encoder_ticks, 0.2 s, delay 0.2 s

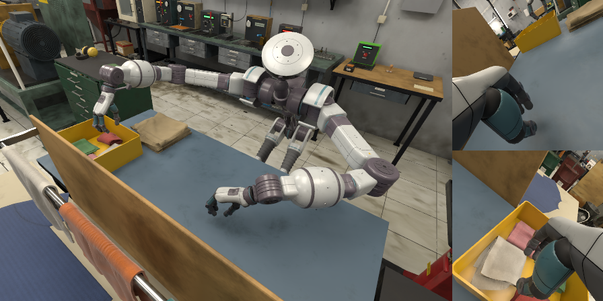R joints 129 68 -77 76 88 -74 -2, 826 -591 166, -10 -1 -99, 98 15 -10, 49, tips 21 23 153, 30 93 155, 5 93 155. L joints 119 50 -80 94 107 -49 -29, 826 122 65, 8 -19 -98, -42 89 -21, 24, tips 22 -36 153, 30 -80 154, 6 -81 154. Torso joints 266. Base. Camera 1312 462 825, -65 -45 -61, -60 80 5
3515,2827,1172,2911,3049,1210,2031,49,21,23,153,30,93,155,5,93,155,3400,2614,1134,3116,3264,1489,1720,24,22,-36,153,30,-80,154,6,-81,154,266,0,0,2048

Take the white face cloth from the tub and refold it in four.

3466,2835,1179,2937,3073,1260,1982,50,21,23,153,30,92,155,5,92,155,3400,2614,1134,3116,3264,1489,1720,24,21,-37,153,30,-80,154,6,-80,154,266,0,0,2048
